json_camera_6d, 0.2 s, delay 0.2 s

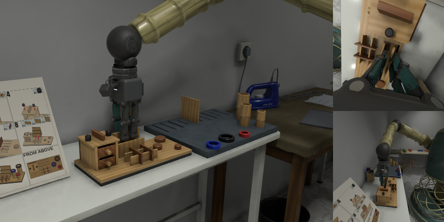R -109 54 884, -2 96 28, -65 -22 73, 16. Camera 377, 2 -96 -28
{"arm": {"position": [-0.109, 0.054, 0.884], "rotation": [-0.762, 0.169, -0.625, -0.648, -0.222, 0.729], "gripper": 0.016}}

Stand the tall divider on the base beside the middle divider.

{"arm": {"position": [-0.100, 0.014, 0.884], "rotation": [-0.801, 0.158, -0.578, -0.599, -0.226, 0.768], "gripper": 0.018}}
